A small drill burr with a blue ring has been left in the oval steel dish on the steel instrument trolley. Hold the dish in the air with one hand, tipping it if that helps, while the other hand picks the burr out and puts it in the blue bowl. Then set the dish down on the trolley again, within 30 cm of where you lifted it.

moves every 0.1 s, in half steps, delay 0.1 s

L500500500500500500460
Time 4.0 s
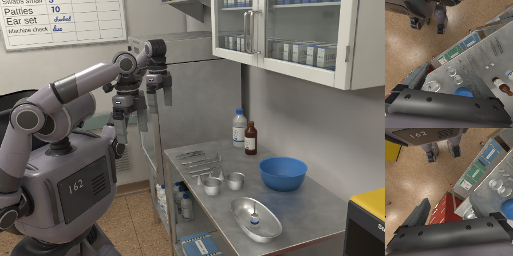C519 R450587487500600500545500589094e387560468 L466585554500600500544500590094e431565606

L509510493497492502460e514506502
L522528480492480503460e528512503
L535540470488472504500e528512501
L538544468488468504462e522508498
L538544468487466506500e520508497
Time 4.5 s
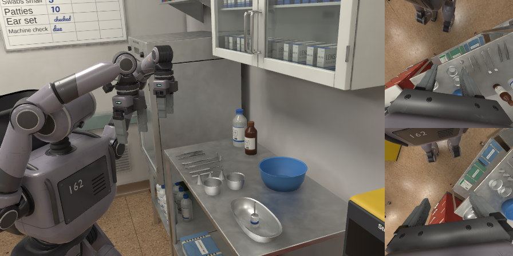C519 R450587487500600500545500589094e387560468 L472591549498600494529507595039e435566606

L540544466487466506500e531516501
L540544466487466506500e536518500
L540544466487468506500e527514499
L540542466488468504500e527516499
L541542468488466504500e533522500
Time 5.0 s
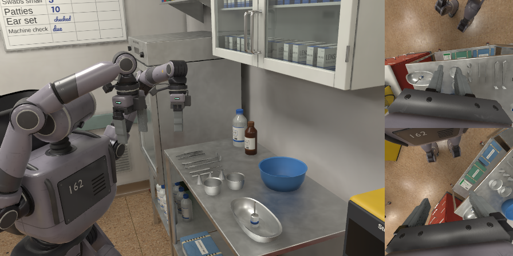C519 R450587487500600500545500589094e387560468 L483603540497598481497519598029e443570605

L541544468487466506500e527518499
L540544466487466506500e520510497
L540542466487468506500
L541542468487468506500
L541544468488466504500e528522496
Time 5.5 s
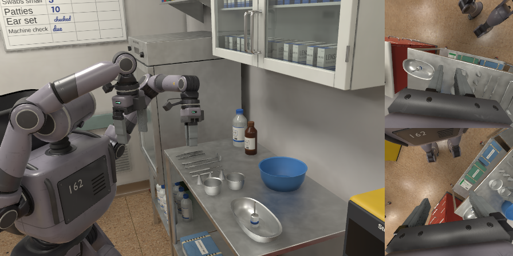C519 R450587487500600500545500589094e387560468 L494615530499595469465529589029e450574604

L541544468488466504500
L541544468487468506500
L541542468487468506500
L541544468488466504500
L541544468488466504500e524518489
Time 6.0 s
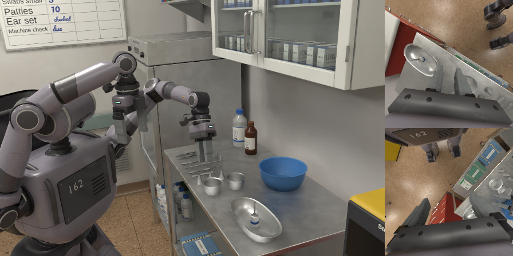C519 R450587487500600500545500589094e387560468 L505628522506591459438536570029e457578601

L538546468487466506500e528524491
L539546469487466506500
L539546469488468504500e522514483
L536546469488468504500e525520483
L535548470487468506500e525522483
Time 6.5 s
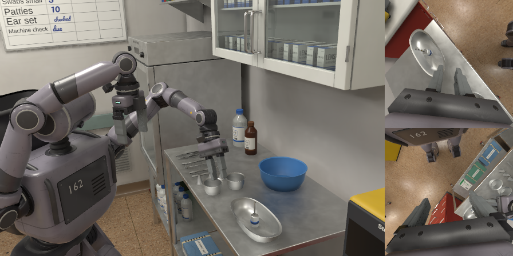C519 R450587487500600500545500589094e387560468 L516640513516586452418539542029e464582596

L532548472487468506500e522522483
L524546476488470504500e520518484
L517542479490474503500e517516486
L510528487494484502500e510510490
L503512495497494500500e503504495
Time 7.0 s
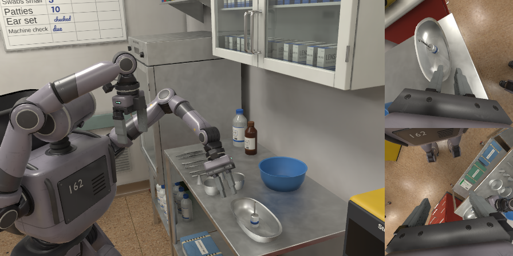C519 R450587487500600500545500589094e387560468 L523653506526582449409538514029e470587592

hold
L500498500500500500500
hold
hold
L502510496
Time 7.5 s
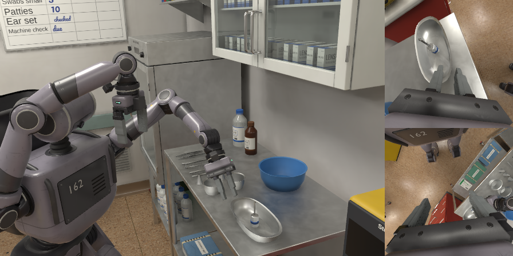C519 R450587487500600500545500589094e387560468 L523653506527582449408538513029e470588591

L509528488
L512536483
L511536481500500500495
L509528485
L507522489
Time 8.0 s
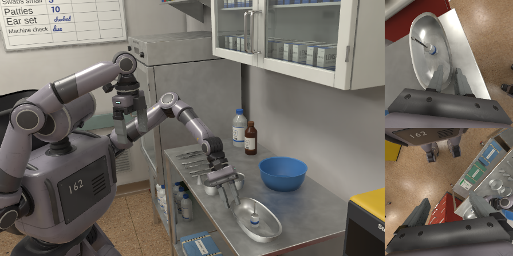C519 R450587487500600500545500589094e387560468 L526661502527582449408538513029e473590587

L505514493
L502506496
hold
L500500500500500500494
hold
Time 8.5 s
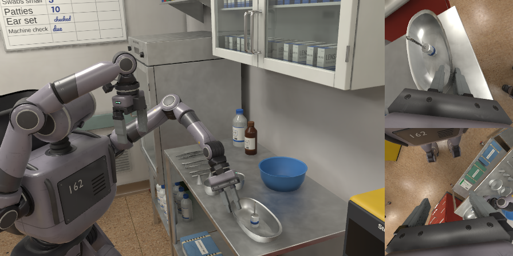C519 R450587487500600500545500589094e387560468 L527663501527582449409538513018e474592584

L500500500500500500494
hold
L500500500500500500496
hold
hold
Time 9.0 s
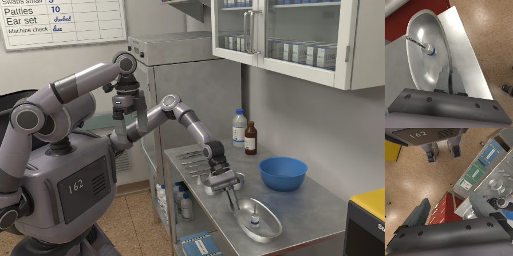C519 R450587487500600500545500589094e387560468 L527663501527582449409538513010e475592584

hold
R519516495506508498460e514504482 L498484501500502500495
R543532489510518497460e527510463 L498466501500504500495
R557544485515524496460e538518452 L500448497500512500495
R566550486516528495500e542524447 L497438500500522500500
R570552486518530494460e545530444 L489432509499526498500
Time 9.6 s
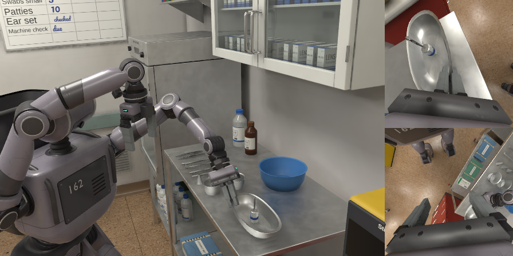C519 R458593485502600507555493583089e392563461 L526657501524582448409538518009e474591586

R572552484518528494471e545536447 L479434519499528498500
R569552484518528494500e539538456 L468448533499528498500
R570554486518530494500 L462466545499528498500
R569556487518530494500 L459486548498526501500
R569556487518530494500e531538471 L462496545498522501500
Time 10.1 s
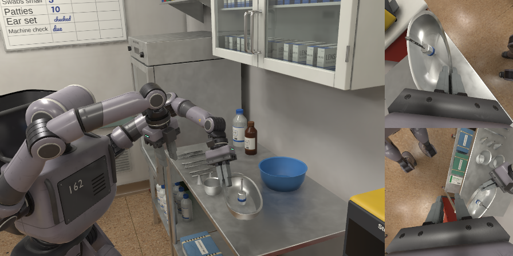C519 R477608481511597522575477562029e404572449 L519643508510582443417538541009e471593597

R564556488517528492500 L465500540500520500500
R559558491517526492500 L469498535500518500500
R549554497513524494500 L474498528500514500500
R538550500512522496500 L480500523500510500500
R527546505512518496500 L487500513
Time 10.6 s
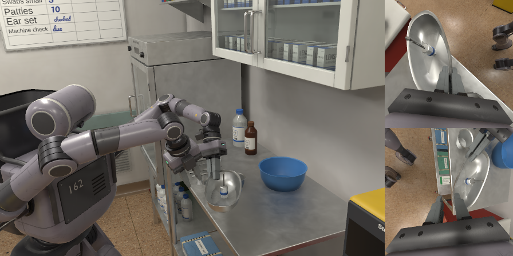C519 R494623478524592532586465536029e412582443 L510642518499582443426538555009e467597607

R516538508510514497500
R508522504506508498500
L500500500497500500500
hold
R498498501
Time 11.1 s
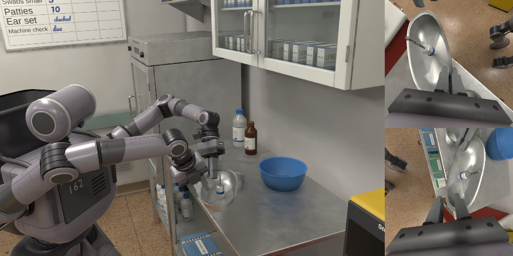C519 R498632480529589535589461524029e413584441 L509642520498582443427538557009e467598609

R501502502
R505520503500502500500
R511538507
R511544507502502499500
R509540505502502499495
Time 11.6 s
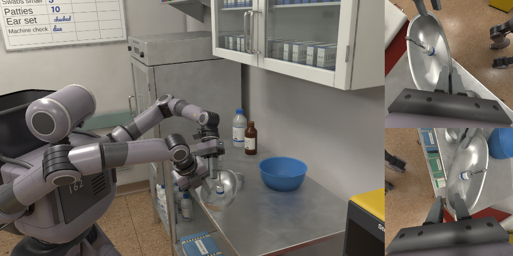C519 R500637481530589535589461524029e414586441 L509642520498582442427538557009e467598609

R508530504 L500498500
R507524505
R504512502
hold
hold
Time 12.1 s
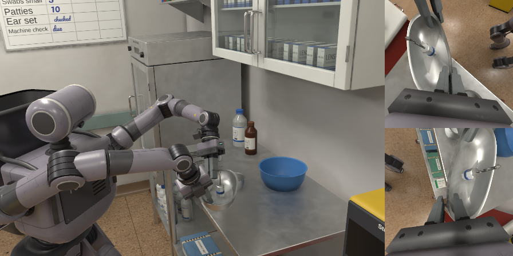C519 R502643481530588535589460523024e416589441 L509642520498582442427538557009e467598609

R498500501502500499494
hold
R500498500500500500494
hold
R500500500500500500496
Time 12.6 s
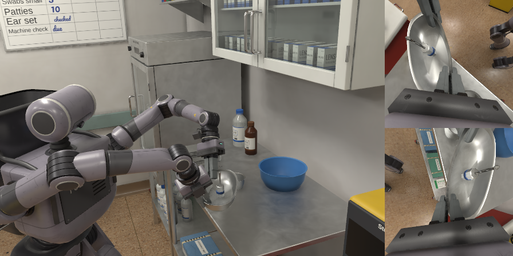C519 R501643482531588536589460523012e416589440 L509642520498582442427538557009e467598609

hold
R500500500500500500497
hold
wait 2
L500500500501500502515
hold
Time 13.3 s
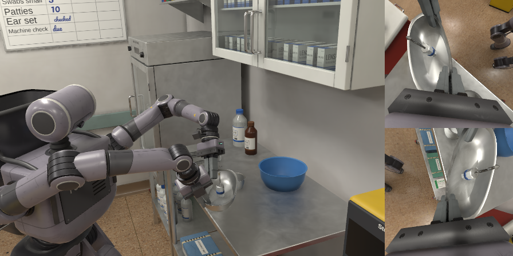C519 R501644482530588536589460522008e416589441 L509642520498581442427539556009e467598609

hold
hold
L501490507499502498500
L500474520500504497500
L500466526503508490506
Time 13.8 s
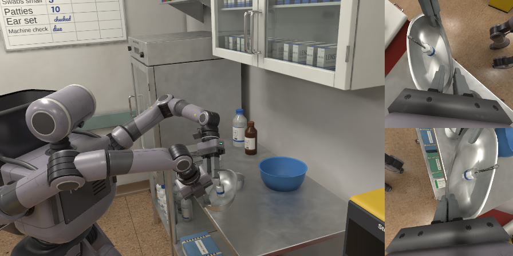C519 R501644482530588535589460522007e416589441 L509641520498582442427539557024e466598609

L502474519505518483500
L503482513505524478504
L503484510506526475500
L501482507506526475500
L501482504506526475500
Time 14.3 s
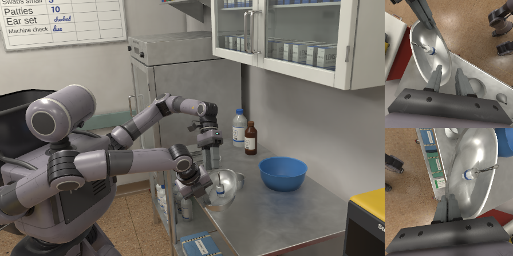C519 R501644482530588535589460523007e416589441 L509635525502584445445546569034e464596611

L502484499506526475500e500498497
L502484496506524475500e502498496
L500484490506524475500e502494493
L500486487506526475500
L500490484506526475500
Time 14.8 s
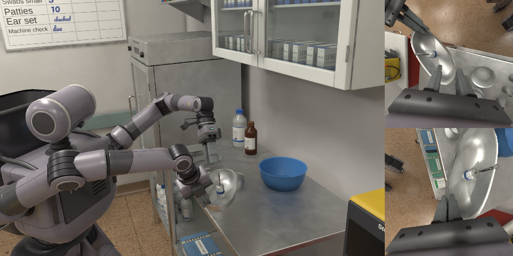C519 R501643482530588535589460522007e416589441 L510630525509586449475552582034e464595611

L500492484506524475500
L499492483506524475500
L501492482506526475500
L501492482506526475500
L501494482506524475500
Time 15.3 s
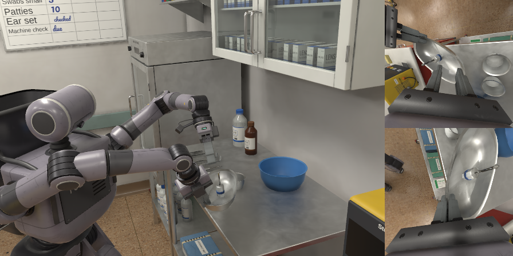C519 R501644482530588535589460523007e416589441 L510627520517585451508548587034e465593608

L501494482506524475500
L501492482506526475500
L499492483504526476500
L501492482504526476500
L501492482506524475500
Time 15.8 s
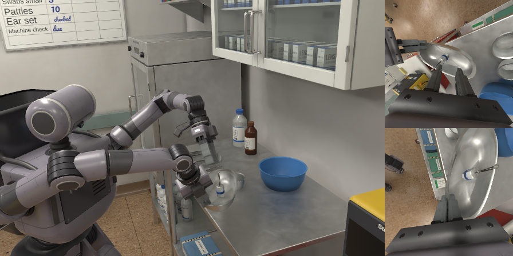C519 R501644482530588535589460523007e416589441 L510625515525583450540538584034e465591606

L501492482506524475500
L501492482506526475500
L501494482507526477500
L500494480506524475500e505504493
L498496478504524476500
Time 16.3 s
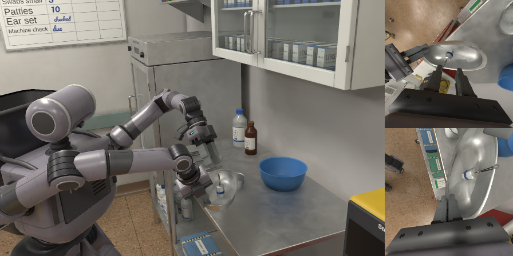C519 R501644482530588535589460523007e416589441 L511623510532580449566520572034e466590604

L499502483504526476500
L500508487506526475500
L499510493505520481500
hold
hold
